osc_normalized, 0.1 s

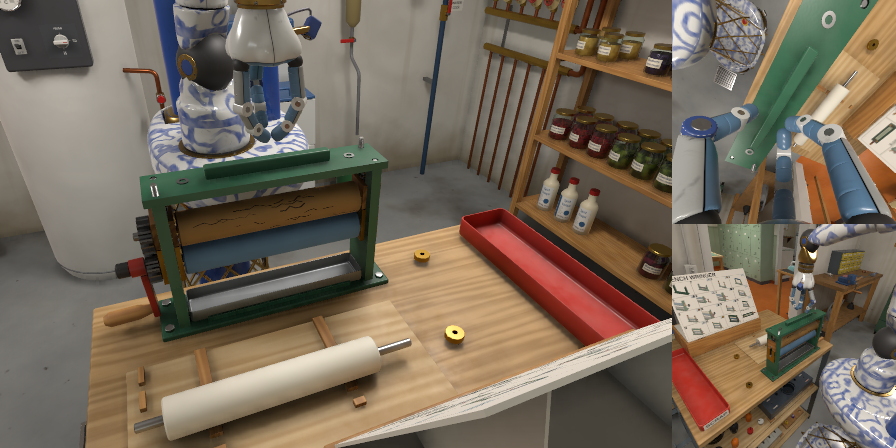R 431 20 299, 1 0 -100, 100 -1 1, 25, tips 0 -41 147, 8 5 147, -8 5 147. Base. Camera 987 -124 519, -77 34 -54, 39 92 2

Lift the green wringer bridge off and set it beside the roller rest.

[0.003, 0.000, -0.075, -0.004, -0.010, 0.000, 0.66, 0.000, 0.000, 0.000, 0.000, 0.000, 0.000, 0.000, 0.000, 0.000, 0.000, 0.000, 0.000]
